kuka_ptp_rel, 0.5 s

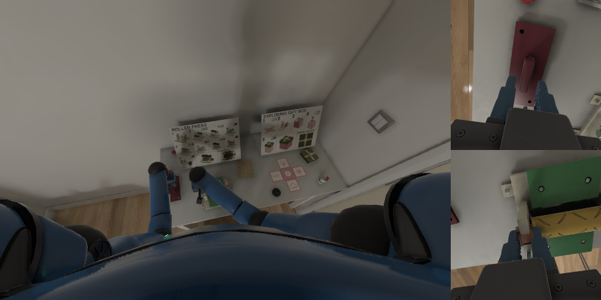R joints -48 10 84 0 -95 40, 360 99 109, 0 0 -100, 14 -99 0, 20. L joints 14 -1 91 0 -89 -3, 417 297 68, 0 0 -100, 19 -98 0, 30. Torso joints 830. Base. Camera 99 -4 941, 53 -3 -85, -6 -100 0

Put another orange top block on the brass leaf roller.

R: PTP_REL {A1 -0.02, A2 -0.05, A3 0.09, A4 -0.01, A5 -0.02, A6 0.02}
R: GRIP(0.0)
L: PTP_REL {A1 -0.41, A2 0.94, A3 -6.62, A4 -0.15, A5 5.22, A6 0.43}
